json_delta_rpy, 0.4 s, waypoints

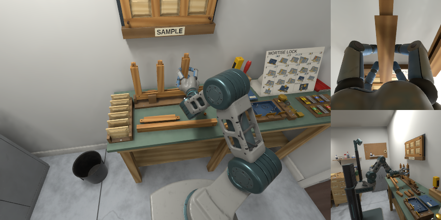R 710 -65 165, 100 -1 1, -1 71 71, 52, tips 0 -35 156, 36 0 156, 0 36 156, -36 0 156. Base. Head -9 49. Camera 18 151 655, 65 -10 -75, -15 -99 0

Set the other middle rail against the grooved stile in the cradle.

{"arm": {"position": {"x": -0.7, "y": 1.1, "z": -17.5}, "rotation": {"roll": 0.0, "pitch": 0.0, "yaw": 0.5}, "grip": 0.23, "thumb": {"thumb_x": 0.0, "thumb_y": 21.0, "thumb_z": -8.0}, "index": {"index_x": -34.9, "index_y": 1.0, "index_z": -17.0}, "middle": {"middle_x": 2.0, "middle_y": -35.0, "middle_z": -18.0}, "ring": {"ring_x": 34.0, "ring_y": 1.0, "ring_z": -17.0}}, "base": {"forward": -0.1, "left": 0.0, "turn_left": 0.0}}
